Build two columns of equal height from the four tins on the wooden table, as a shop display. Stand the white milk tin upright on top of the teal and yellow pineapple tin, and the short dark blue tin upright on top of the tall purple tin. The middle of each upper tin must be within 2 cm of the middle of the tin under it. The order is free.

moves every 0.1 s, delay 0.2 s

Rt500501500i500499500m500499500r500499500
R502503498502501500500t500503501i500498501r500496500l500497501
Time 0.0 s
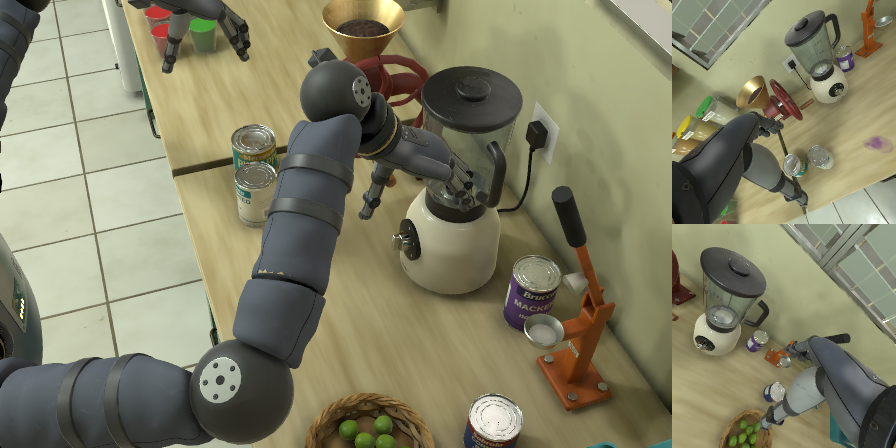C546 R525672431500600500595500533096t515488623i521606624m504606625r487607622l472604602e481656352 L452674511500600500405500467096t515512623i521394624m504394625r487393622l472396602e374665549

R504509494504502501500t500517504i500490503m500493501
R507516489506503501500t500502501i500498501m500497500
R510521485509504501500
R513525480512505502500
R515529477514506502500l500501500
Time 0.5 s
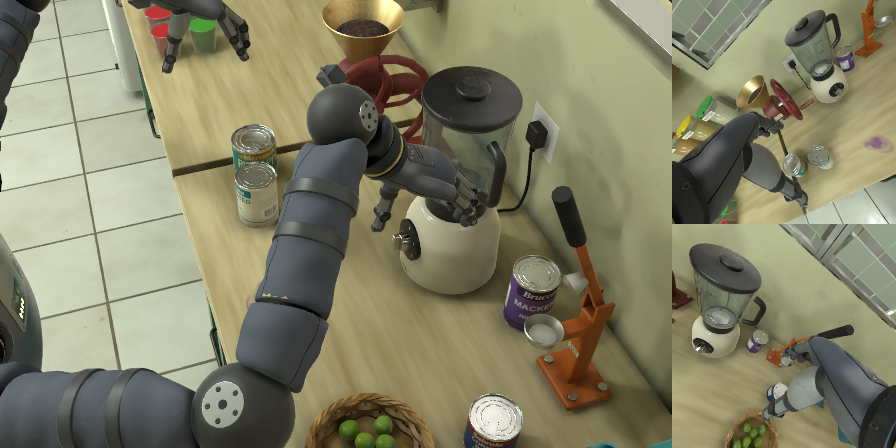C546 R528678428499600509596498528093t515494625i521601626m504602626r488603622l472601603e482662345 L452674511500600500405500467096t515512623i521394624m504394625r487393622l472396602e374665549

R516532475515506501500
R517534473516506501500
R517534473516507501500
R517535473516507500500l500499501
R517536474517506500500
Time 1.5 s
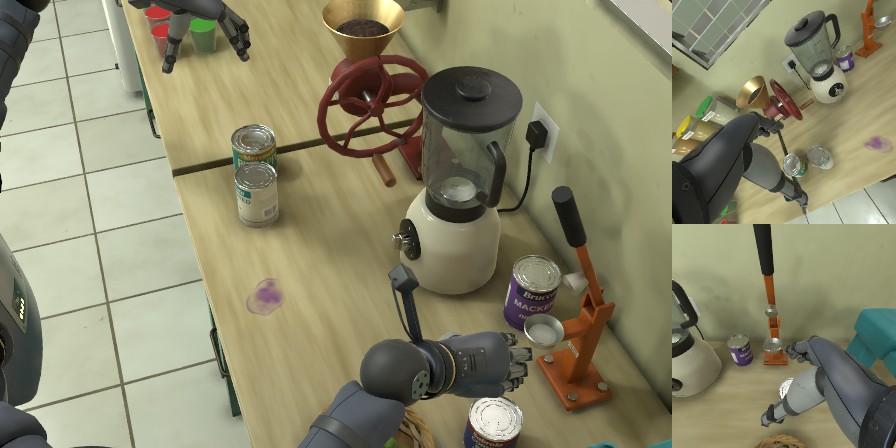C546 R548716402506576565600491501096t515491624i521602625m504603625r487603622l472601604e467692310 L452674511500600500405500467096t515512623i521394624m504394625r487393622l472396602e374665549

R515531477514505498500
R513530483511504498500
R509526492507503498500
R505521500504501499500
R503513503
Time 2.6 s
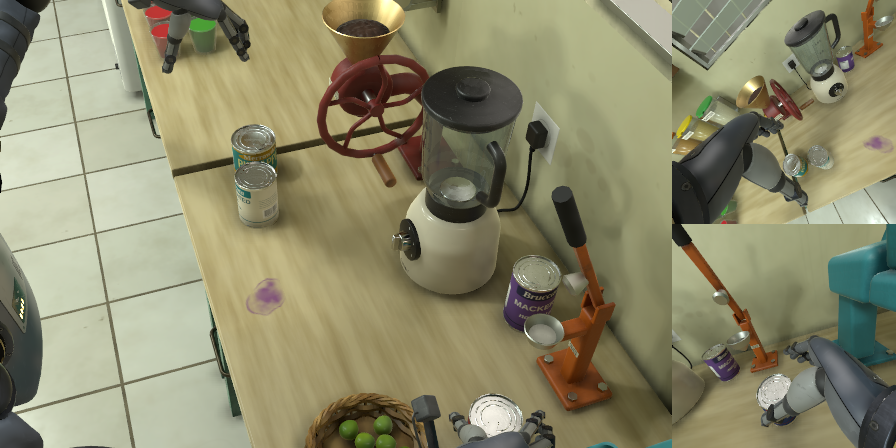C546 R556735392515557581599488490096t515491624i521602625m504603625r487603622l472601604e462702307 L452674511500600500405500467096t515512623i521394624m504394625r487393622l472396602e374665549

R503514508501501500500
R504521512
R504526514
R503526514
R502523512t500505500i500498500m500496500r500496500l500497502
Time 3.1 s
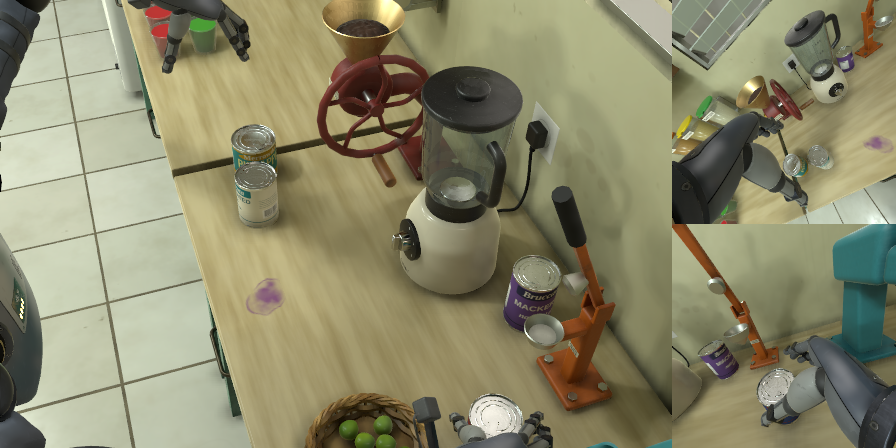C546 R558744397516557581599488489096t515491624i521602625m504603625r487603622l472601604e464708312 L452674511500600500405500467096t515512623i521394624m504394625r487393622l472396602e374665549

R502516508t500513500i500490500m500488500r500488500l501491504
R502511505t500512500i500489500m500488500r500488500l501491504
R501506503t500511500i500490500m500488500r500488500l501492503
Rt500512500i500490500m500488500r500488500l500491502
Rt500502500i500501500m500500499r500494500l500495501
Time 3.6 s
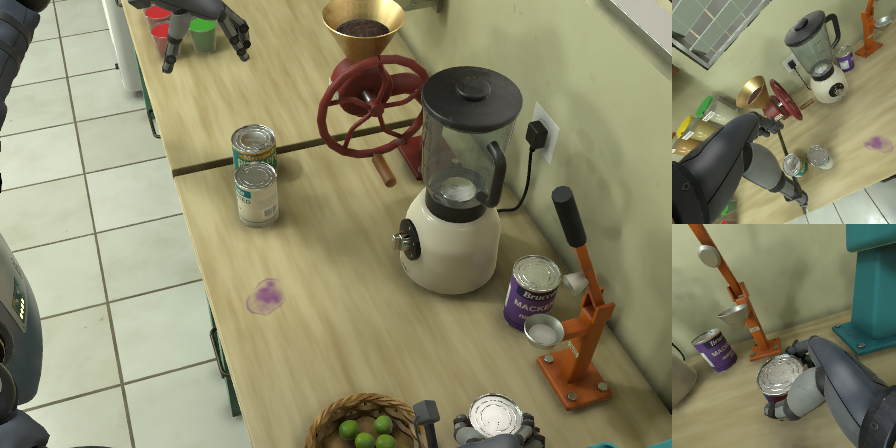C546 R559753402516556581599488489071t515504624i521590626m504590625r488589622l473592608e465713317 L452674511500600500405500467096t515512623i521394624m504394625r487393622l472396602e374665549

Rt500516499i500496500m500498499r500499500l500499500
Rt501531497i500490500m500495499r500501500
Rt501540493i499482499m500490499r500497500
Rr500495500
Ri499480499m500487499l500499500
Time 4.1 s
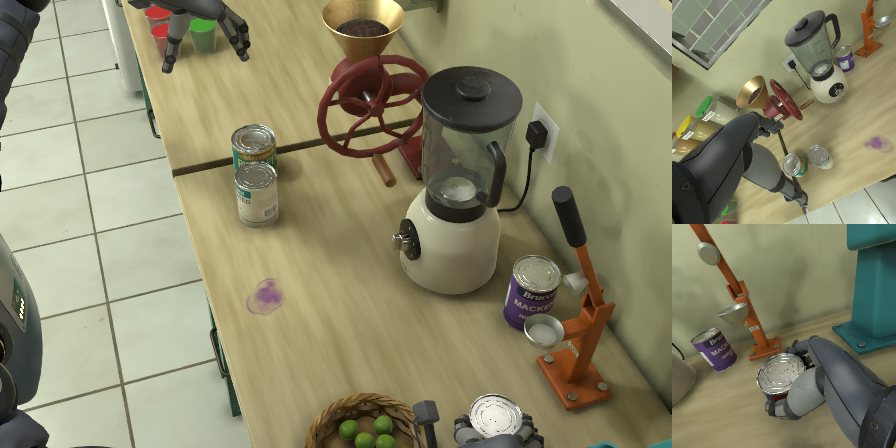C546 R559753402516557581599488489067t516508624i521590626m504590625r487587622l473587609e465713317 L452674511500600500405500467096t515512623i521394624m504394625r487393622l472396602e374665549

R500499500i500480499
R499493500
R497486502500501500500
R493477507500502500500
R488471512500503499500
R484466517500505499500
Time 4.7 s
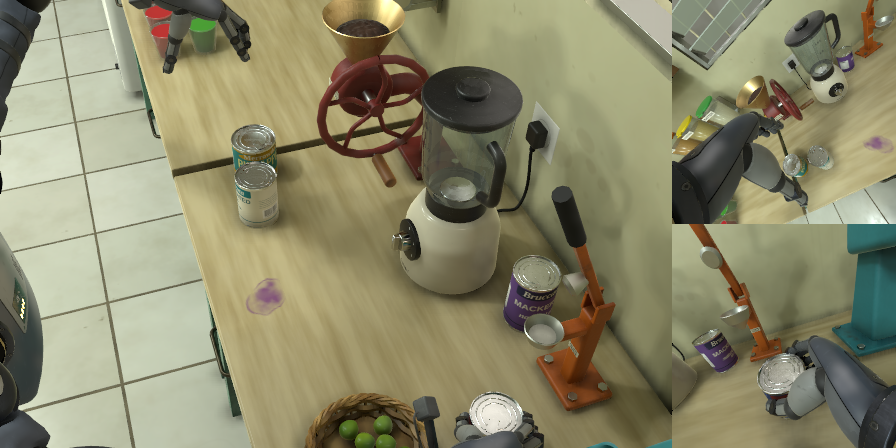C546 R558749402516557580599488488067t515508625i521589625m504589625r487586622l473586609e464715316 L452674511500600500405500467096t515512623i521394624m504394625r487393622l472396602e374665549

R481464522500507500500
R482462528501508500500
R485461532501509500500
R490462535500509500500
R495464538500508499500
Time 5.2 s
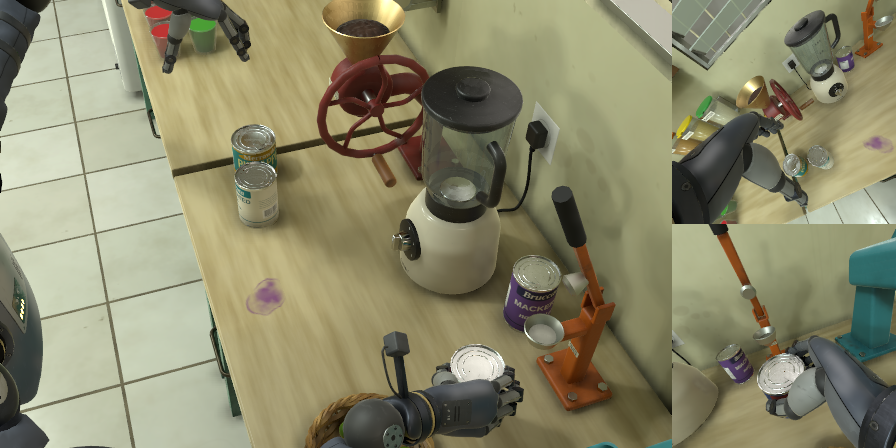C546 R549730414527557578596488476067t515508625i521589625m504589625r487586622l473586609e463722322 L452674511500600500405500467096t515512623i521394624m504394625r487393622l472396602e374665549

R503467541500507500500e524494542
R510472542500507500500e530473538
R521481540500507500500e531457533
R530491535500506500500e526458534
R537501529500504500500e517472536
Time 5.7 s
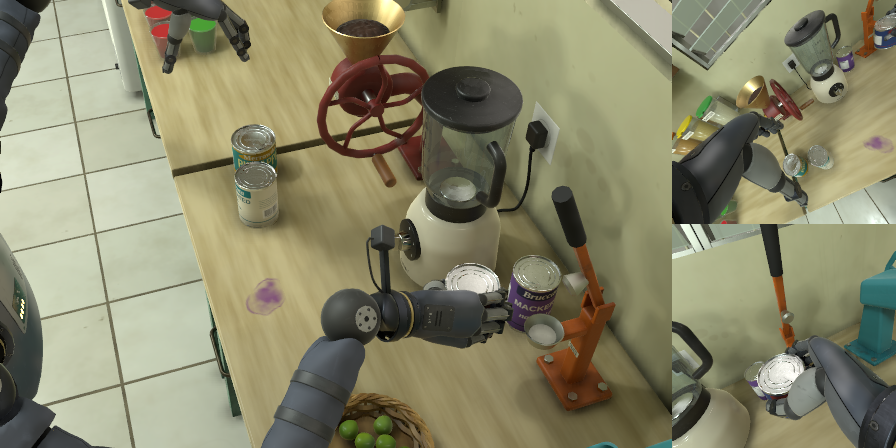C546 R551713436539556573591488461067t515508625i521589625m504589625r487586622l473586609e477712344 L452674511500600500405500467096t515512623i521394624m504394625r487393622l472396602e374664549

R540508524500503500500e511483539
R538509523e506488540
R534507523e504489543
R528505522e503484541
R523503520e501480538
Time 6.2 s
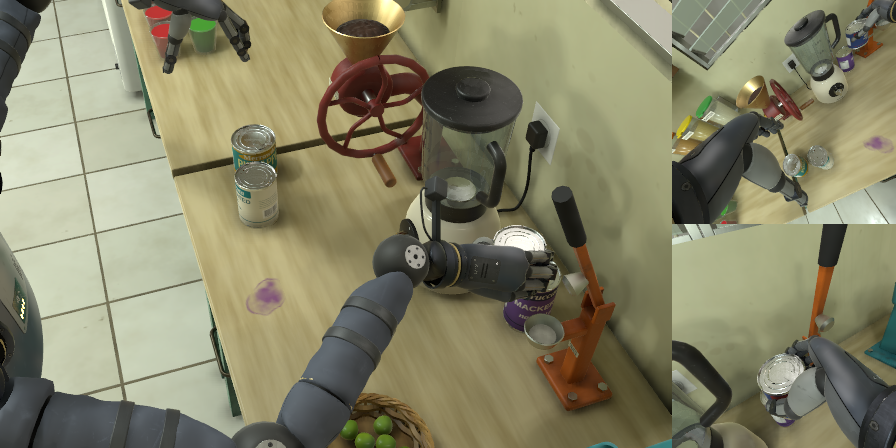C546 R572715452543556571589488456067t515508625i521589625m504589625r487586622l473586609e483701366 L452674511500600500405500467096t515512623i521394624m504394625r487393622l472396602e374664549

R516504515e499484530
R509507509e498490520
R504506503
hold
hold
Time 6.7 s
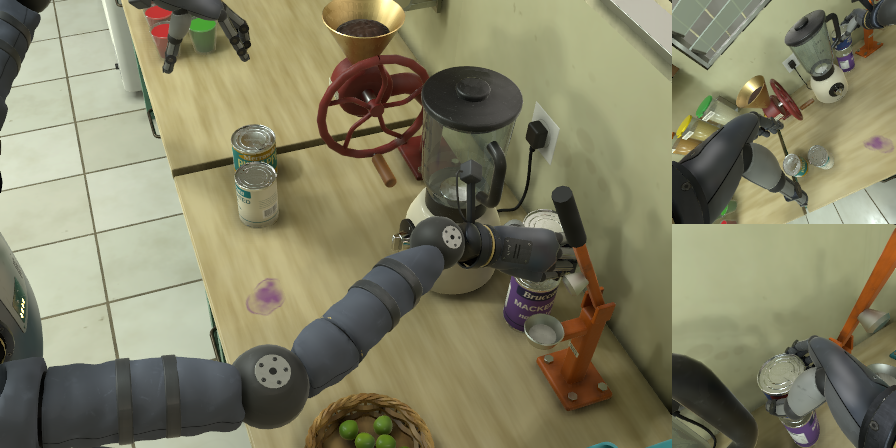C546 R581717461543556571589488456067t515508625i521589625m504589625r487586622l473586609e483694380 L452674511500600500405500467096t515512623i521394624m504394625r487393622l472396602e374664549

hold
R500504500499499500500
R501508501e499499503
R501511501e499499504
R500511501e499501504
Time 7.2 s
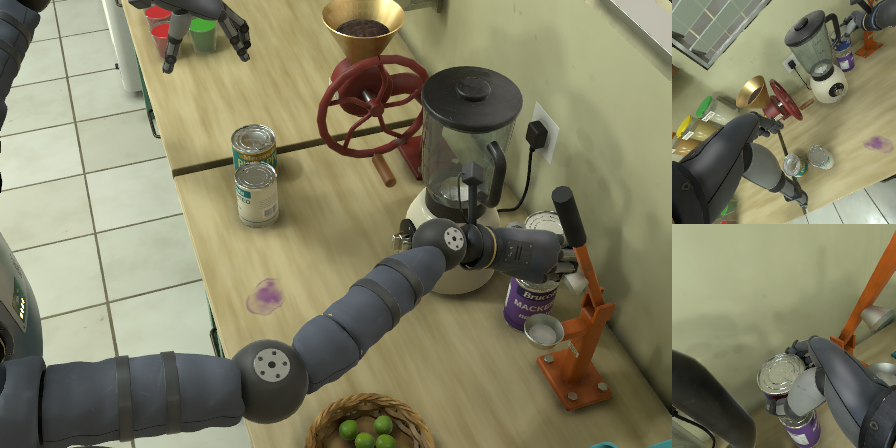C546 R582719461542557570589488456067t515508625i521589625m504589625r487586622l473586609e482694381 L452674511500600500405500467096t515512623i521394624m504394625r487393622l472396602e374665549

R499510500e500502503
R499507500500499500500t501529496i500485500m501491499r501496500e500500501
R500503499t500510500i500495500m500497500r500499500
Rt500499500i500501500m500501500r500501500l500501500
Rt500498500i500502500m500502500r500502500
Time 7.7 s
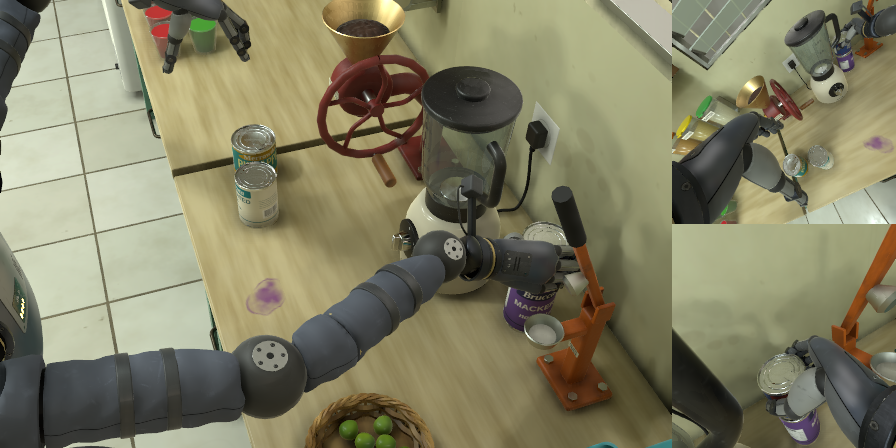C546 R582724461542557571590488457067t515507625i521589626m504589625r487586622l473586609e482695382 L452674511500600500405500467096t515512623i521394624m504394625r487393622l472396602e374664549

Rt500498500i500503500m500503500r500504500l501501500
Rt499497500i500504500m500504500r500505500l501502500
Rt500487499i500509500m500511500r500511500l500509497
Rt500487499i500512499m500511500r500512500l499512495
Ri500507499m500506500l499511495
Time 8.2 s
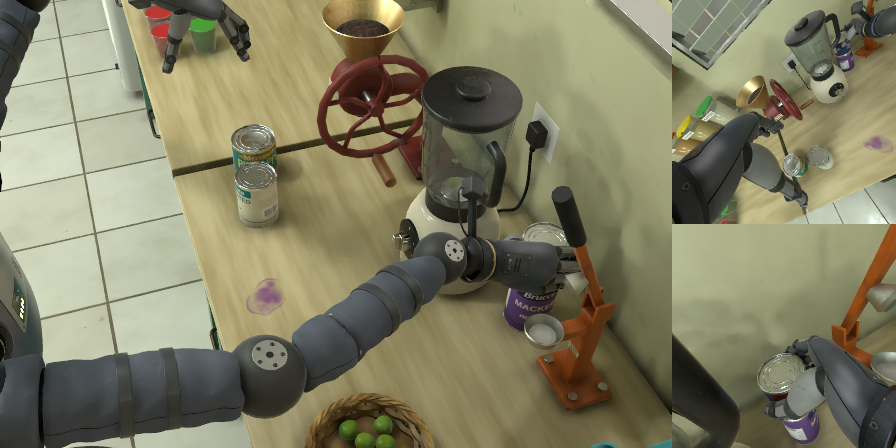C546 R582725461542557571590488457077t515503625i521594625m504594625r487592622l473589609e482695382 L452674511500600500405500467096t515512623i521394624m504394625r487393622l472396602e374664549

Rt500497500i500501500l499507497
R500500500l499505498
hold
hold
Ri500499500
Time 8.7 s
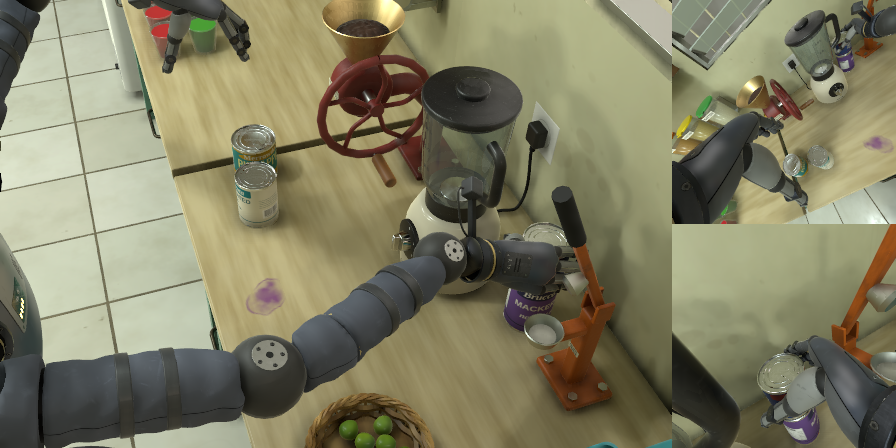C546 R582725461542557571590487457096t515491624i521603625m504602625r487602622l472600604e482695382 L452674511500600500405500467096t515512623i521394624m504394625r487393622l472396602e374664549

hold
R499499500 L500501500t500497501i500503501m500504500r500504500l500503501
R499494499 L501506501499500500500t500493502i500504501m500502500
R498488496499501499500 L503514503498500499500t500497501i500502501m500503500l500501501
R493487492498501498500 L505521505497500499500t500491502i500505501m500504500
R487490489497501496500 L506527506497500499500t500501500i500500501m500501500l501502501
R484494485497501495500 L508534506496500498500l500501500
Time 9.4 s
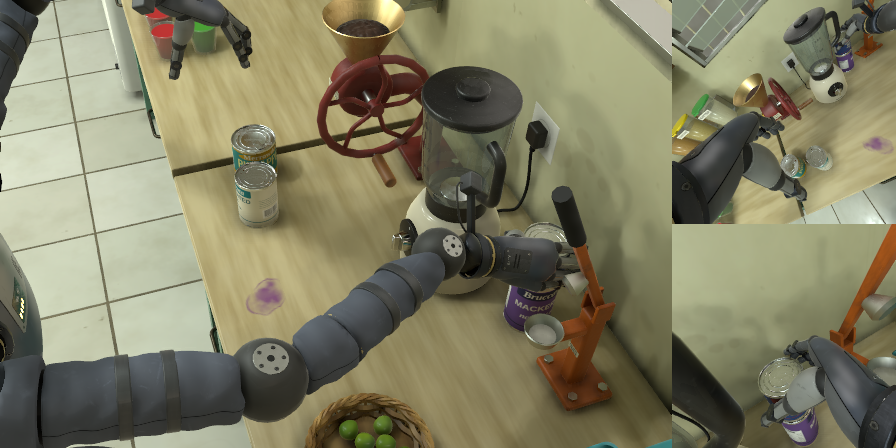C546 R580721460543557570589485457096t515491624i521602625m504602625r487602622l472600604e483693377 L453680512501600497405500467093t515506625i521398625m504398625r488397622l472397603e372668549

R480497485498500496500e503498467 L509539507495500498500
R476497487498500497500e503490470 L509543509494500498500l500501501
R472493490e502481472 L510545509494500498500
R468485493500499501500e501480474 L510545509495500498500t500501500l500501501
R467479495502499503500 L510545509495500498500l500499499
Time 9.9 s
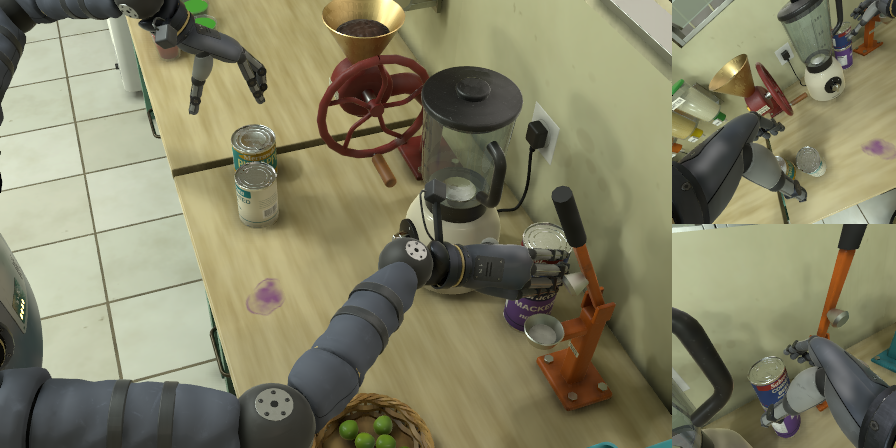C546 R568717452548557567587477456096t515491624i521602625m504602625r487602622l472600604e485689361 L458702516504599487405500468094t515508624i521399626m504398625r488397622l472400604e364677551

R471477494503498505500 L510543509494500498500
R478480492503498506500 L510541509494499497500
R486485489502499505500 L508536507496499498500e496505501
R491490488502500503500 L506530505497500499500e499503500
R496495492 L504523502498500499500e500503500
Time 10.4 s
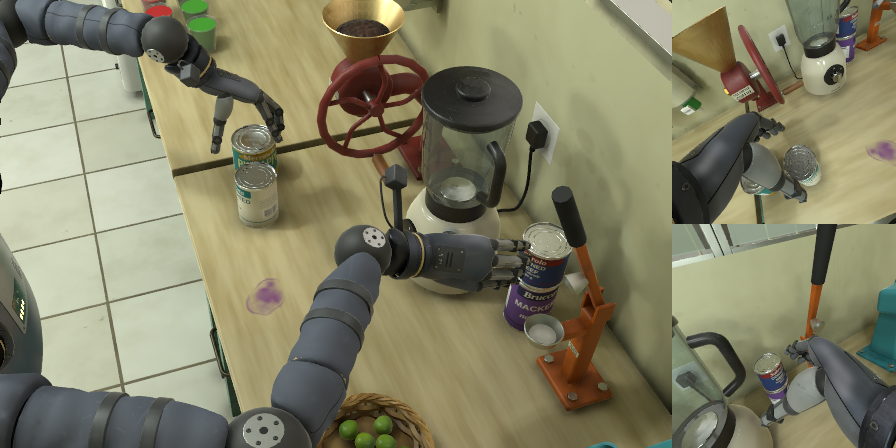C546 R554707447543557570589486457096t515491624i521602625m504602625r487602622l472600604e485682349 L464725521507597478406500467095t515509624i521399626m504398625r488397622l473402605e361682551

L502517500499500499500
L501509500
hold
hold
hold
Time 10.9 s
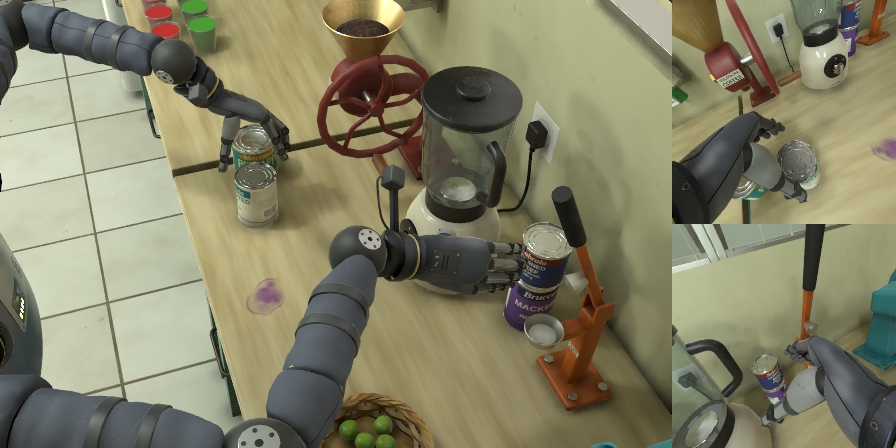C546 R553706446542557570589487457096t515491624i521602625m504602625r487602622l472600604e484681347 L465733521508597475405500468095t515509624i521399626m504398625r488397622l473402605e361684550

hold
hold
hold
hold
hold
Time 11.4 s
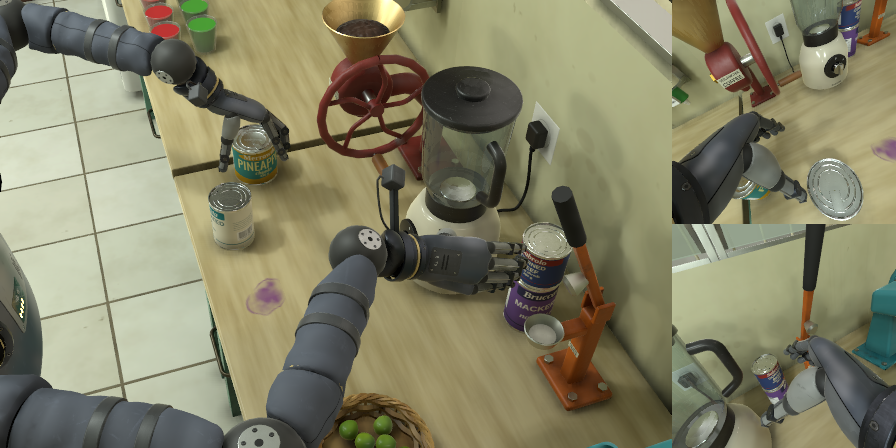C546 R553706446542557571589487457096t515491624i521602625m504602625r487602622l472600604e484681347 L465733521509597476405500468095t515509624i521399626m504398625r488397622l473402605e361683550

L494500494500503500500
L487501488500506501500
L482501484500509501500
L481501480500512501500
L482502476500514500500
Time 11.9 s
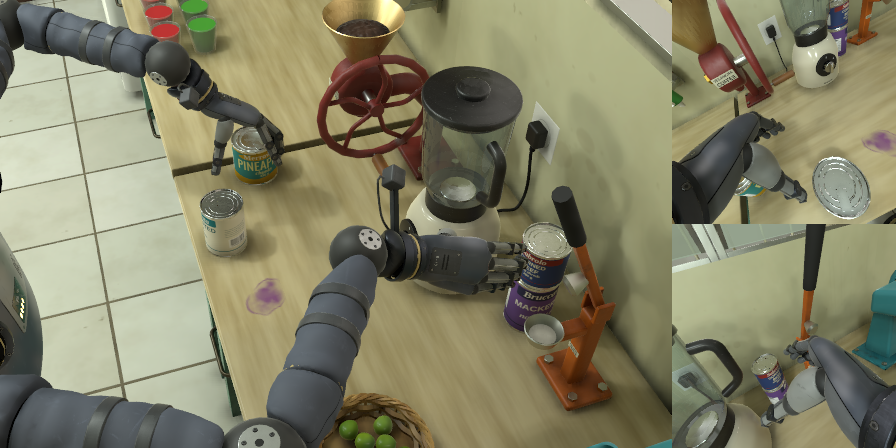C546 R553706446542557571589487457096t515491624i521602625m504602625r487602622l472600604e484681347 L460733517506597475403499476095t515509624i521399626m504398625r488397622l473402605e358683550

L484505473499514500500
L488511475499512500500
L493517480500510499500
L496521487500506500500
L498522493t500495500i500501499m500504500r500504500l499505502
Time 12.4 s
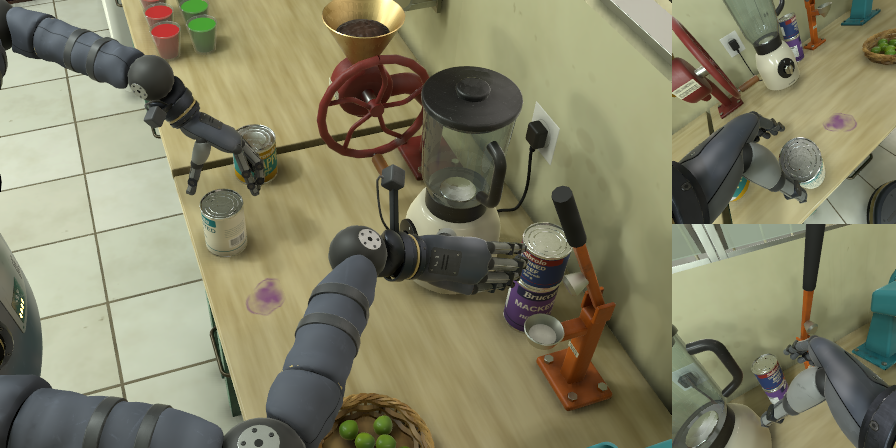C546 R553706445542557571589487457096t515491624i521602625m504602625r487602622l472600604e484681347 L453738504500597474400500499095t515509624i521399626m504398625r488397622l473402605e355684550

L499519496t500487500i500509499m500512500r500512500l500512504
L500514498t500488500m500512500r500512500l500512503
L500507499t500489500i500507499m500512500r500512500l499504500
L500502500t500488500i500509499m500512500r500512500l499498499
Lt499500500i500512500m500504500r500511500l499496498
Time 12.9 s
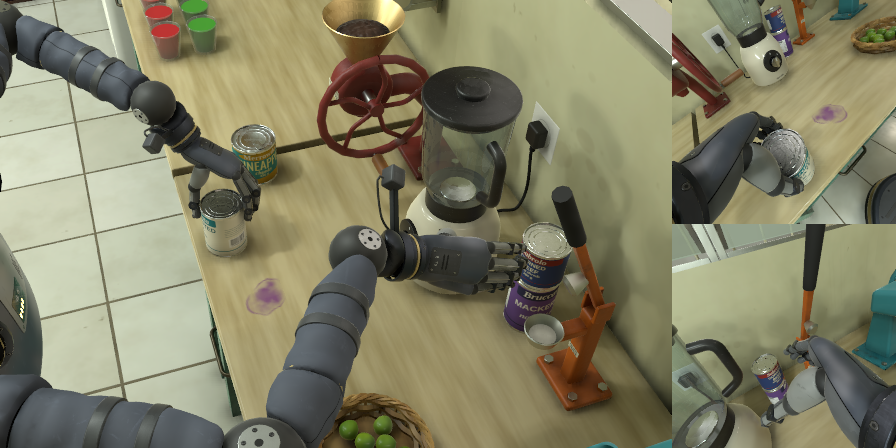C546 R553706445542557570589487457096t515491624i521602625m504602625r487602622l472600604e484681347 L452747501499597474400499501072t515496624i521409625m504410625r488411622l474418611e357686550

Lt500499500i500499500m500501500r500502500l499496498
Lt500483500i500503501m500503500r500497500
Lt501467497i500509500m500506499r500497500l499497498
Lt502459493i499518499m500510498l499497498
Lt502463493m500512498l499497498
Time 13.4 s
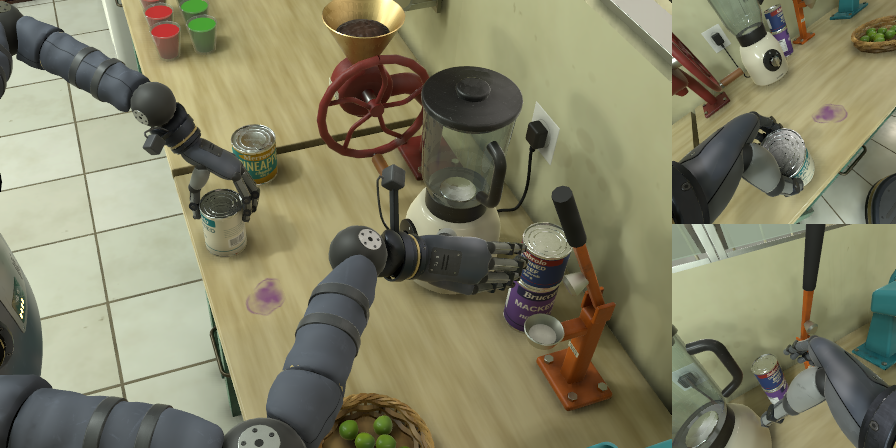C546 R553706445542557571589487457096t515491624i521602625m504602625r487602622l472600604e484681347 L452747501499597474400499501067t515494625i521411626m504411626r488416622l473418611e357686550

L501499500i499521498m500515498r500505500l499497498
L501493501l499497498
L501486503r500505500l499497498
L502478508
L503471514
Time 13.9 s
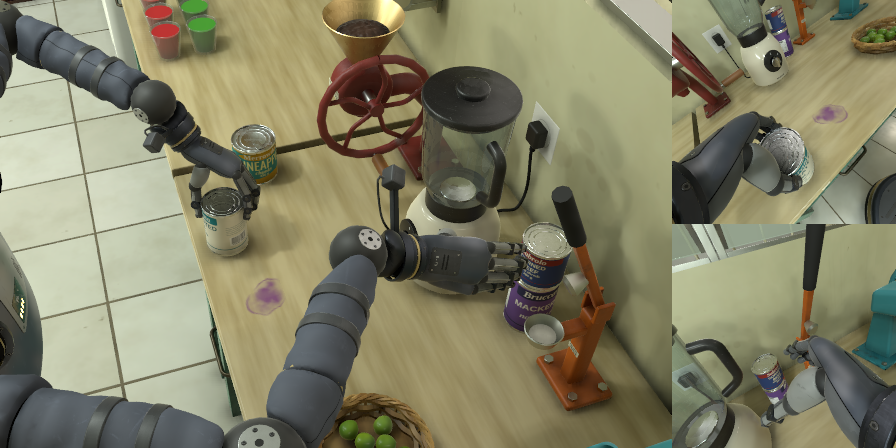C546 R553706446542557570589487457096t515491624i521602625m504602625r487602622l472600604e484682347 L452744502499597474400499501066t515492625i521411625m503411625r487417622l473418611e357686550

L505467523
L507466529
L507465534
L508464536
L509468539
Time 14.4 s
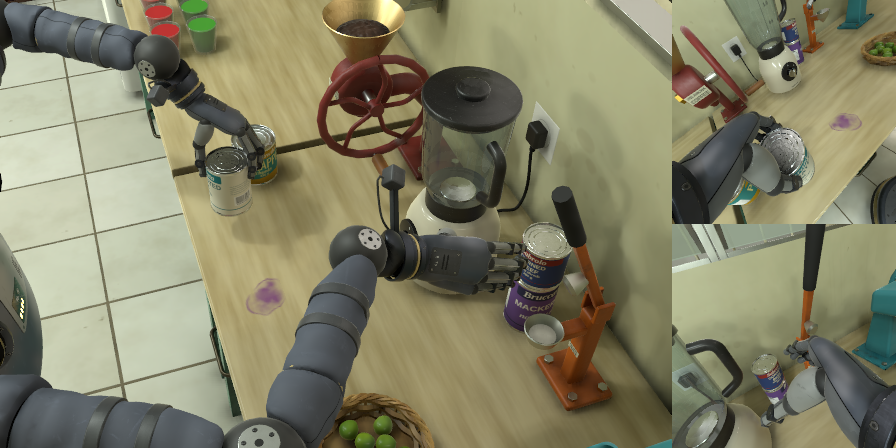C546 R553706446542557571589487457096t515491624i521602625m504602625r487602622l472600604e484681347 L455727516499597474400499501066t516493625i521412625m503411625r487417622l473418611e354683550

L509474542
L509483544
Re501500500 L509490544e509496501
L507496539t501464493m501514498r501505499l499497498
L506500531
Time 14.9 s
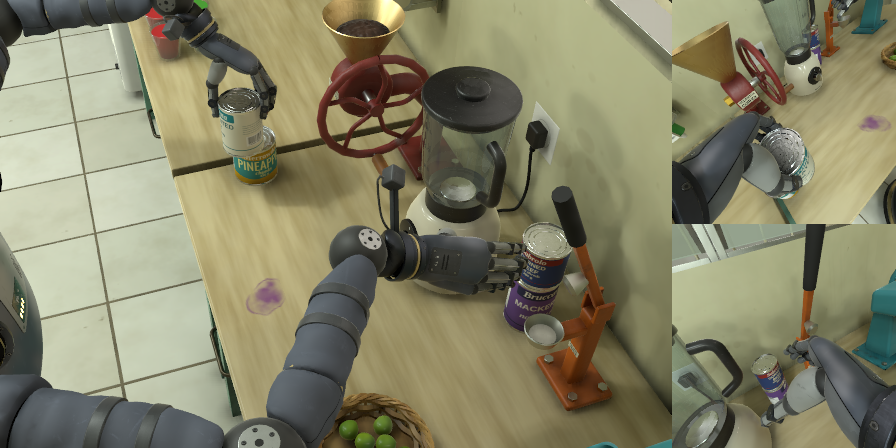C546 R553706446542557570589487457096t515491624i521602625m504602625r487602622l472600604e484681347 L460716539499596474400499501066t516493625i521412625m503411625r487417622l473418611e358681550

L504505520
L502507511
L500504505
L500500501
hold
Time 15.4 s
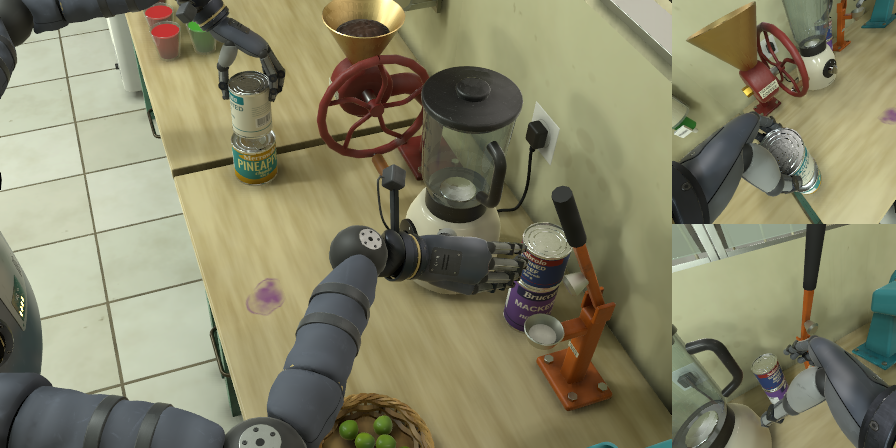C546 R553706446542557570589487457096t515491624i521602625m504602625r487602622l472600604e484682347 L462718550499597474400499501066t515493624i521412625m503411625r487417621l473419611e361681550

hold
hold
hold
L499498499
hold
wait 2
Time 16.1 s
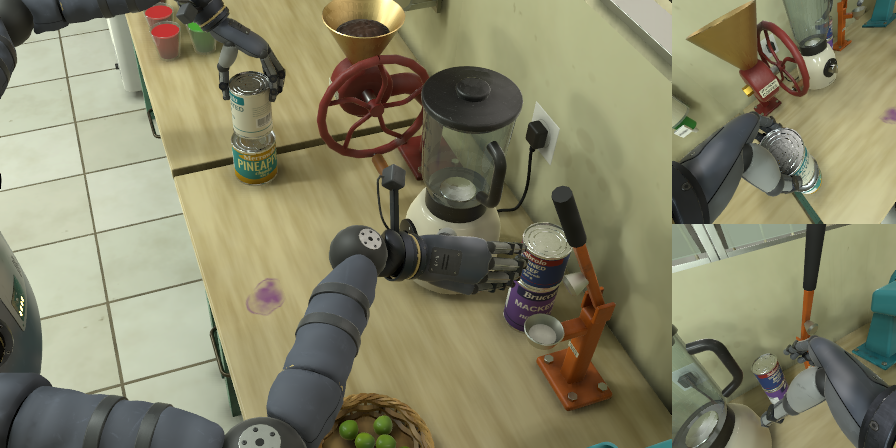C546 R553706446542557570589487457096t515491624i521602625m504602625r487602622l472600604e484681347 L462718550499597474400499501066t515493624i521412625m503411625r487417621l473419611e361681551

L499502500500501499500
L499507500
L500511500t500463493m502513498r500504500l499496498
L500511500
L500509500
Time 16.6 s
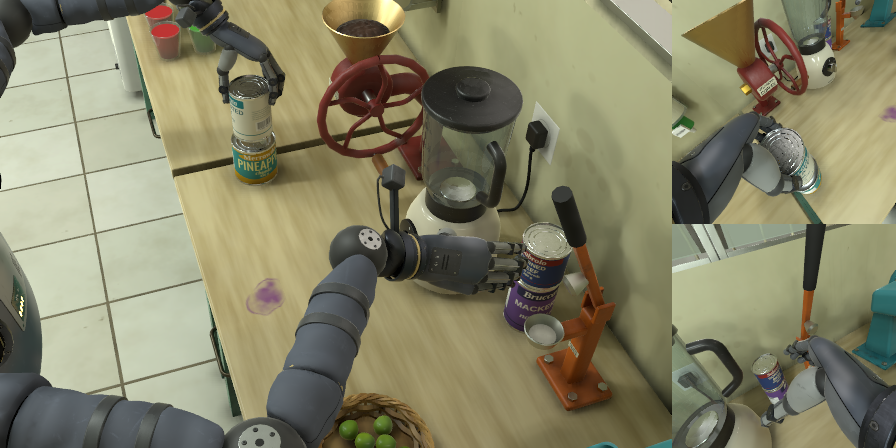C546 R553706446542557570589487457096t515491624i521602625m504602625r487602622l472600604e484681347 L462722550500597474400500502066t515493625i521412625m504411625r487417622l473418611e360682550

L500507499t500472496i500515499m500510499r501504500l500502500
L500503499t500490500i500505500m500504500r500501500l500499500
Lt501501500i500499500m500499500r500499500
Lt501502500i499498500m500498500r500498500l499495499
Lt500502500i499497500m500497500r500497500l500496499
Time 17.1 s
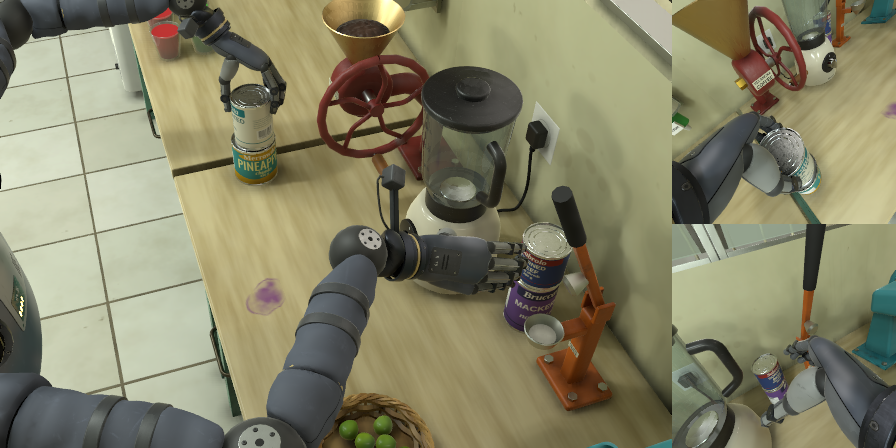C546 R553706445542557571589487457096t515491624i521602625m504602625r487602622l472600604e484681347 L462725550500597474400500502069t514494624i521411625m504410626r487416622l473419611e360683550

L499500500t500503500i500496500m500496500r500496500l500495499
Lt500514499i500489500m500489500r500487500l499486495
Li500489500m500489500r500487500l499487496
Li500494500m500494500r500489499l499489496
Lt500502500r500494500l500493497
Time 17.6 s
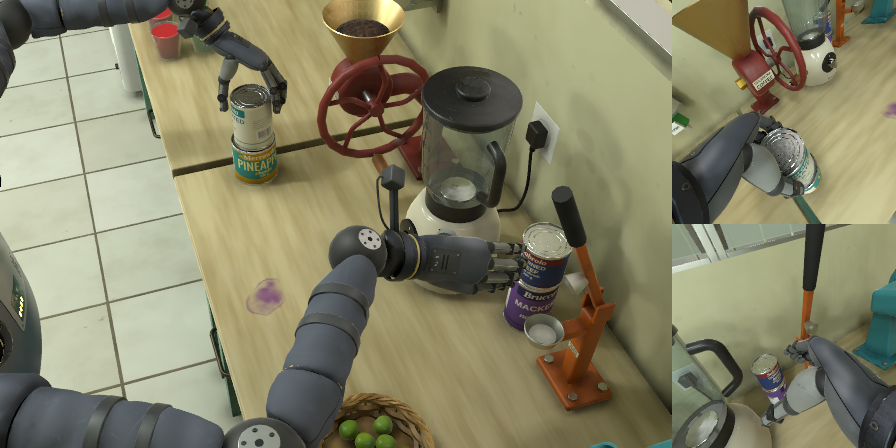C546 R553706445542557571589487457096t515491624i521602625m504602625r487602622l472600604e484681347 L462725550500597474400500502094t515507624i521398625m504399626r487403622l473406607e360683550

hold
Ll500497499
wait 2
L500494500t500499500
L500487500
L501482498
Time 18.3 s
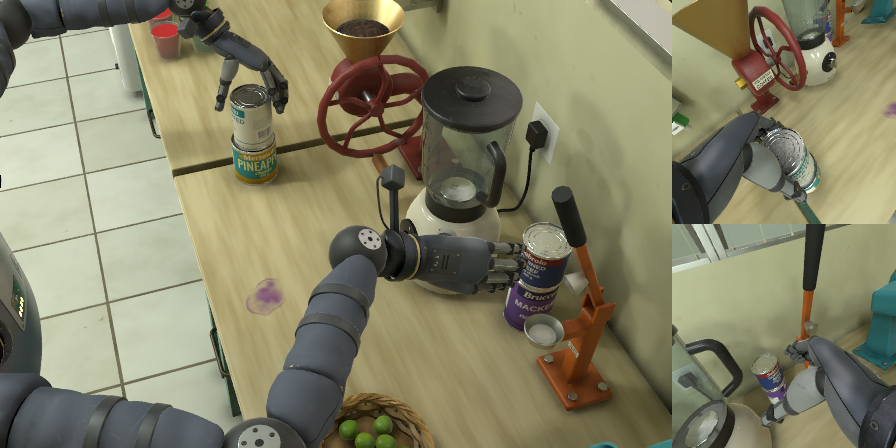C546 R553706446542557571589487457096t515491624i521602625m504602625r487602622l472600604e484681347 L462725550500597474400500502096t515509624i521398625m504398626r487397622l473400605e360683550

L502479494
L502478486
L503478480
L505477475
L505476472
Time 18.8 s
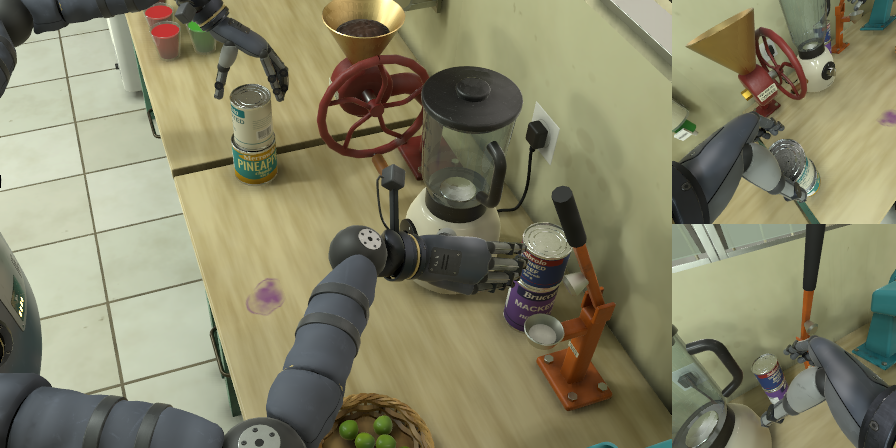C546 R553706446542557570589487457096t515491624i521602625m504602625r487602622l472600604e484681347 L463714546500597474400500502096t515508624i521398625m504398626r487397622l473400605e361681551

L504477475
L503479479
L502484483
L502489487
L501494493
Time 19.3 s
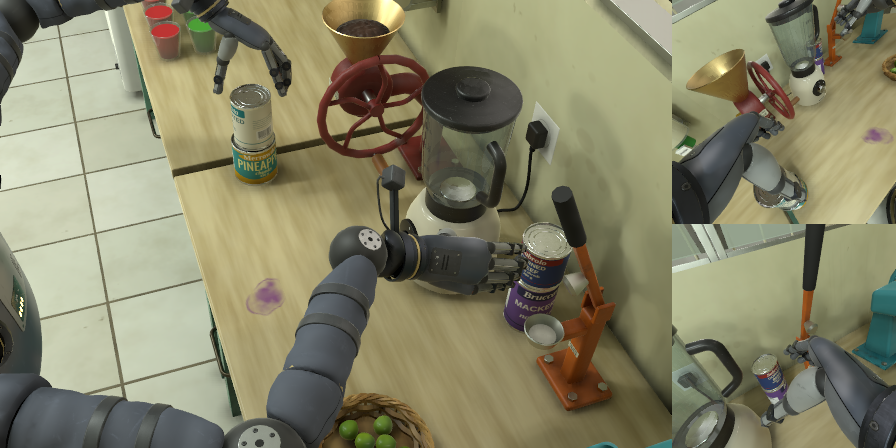C546 R553706445542557571589487457096t515491624i521602625m504602625r487602622l472600604e484681347 L465702533500597474400500502096t515508624i521398625m504398626r487397622l473400605e365679551

Le499494499
hold
hold
hold
hold
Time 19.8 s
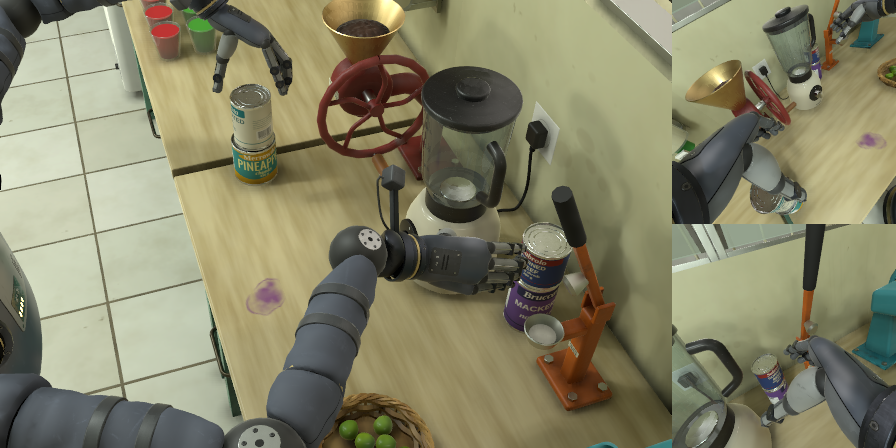C546 R553706445542557571589487457096t515491624i521602625m504602625r487602622l472600604e484682347 L465700530500597474400500502096t515508624i521398625m504398626r487397622l473400604e365677551

hold
hold
L500500500
hold
hold
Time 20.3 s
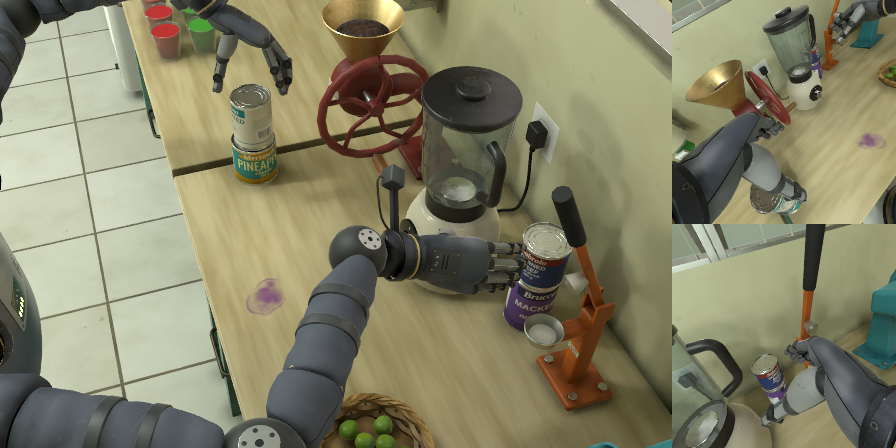C546 R553706445542557571589487457096t515491624i521602625m504602625r487602622l472600604e484682347 L465700530500597474400500502095t515508624i521398625m504398626r487397622l473400604e365677551

L500500500
hold
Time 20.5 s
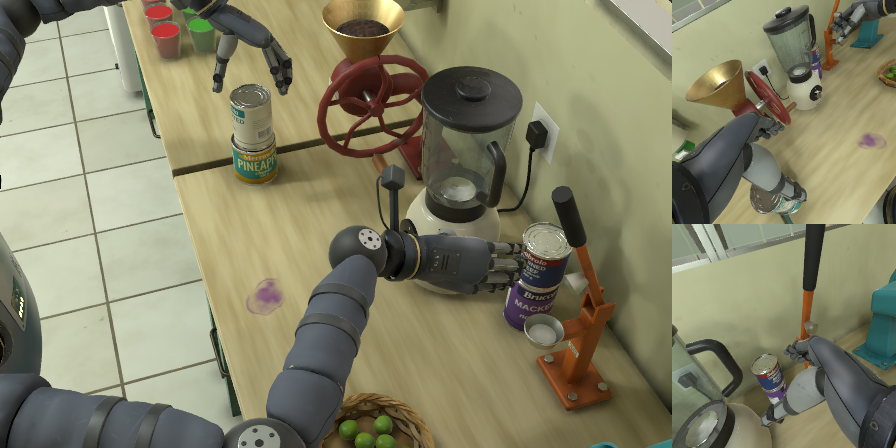C546 R553706445542557571589487457096t515491624i521602625m504602625r487602622l472600604e484682347 L465700530500597474400500502095t515508624i521398625m504398626r487397622l473400604e365677551

L500500500
done
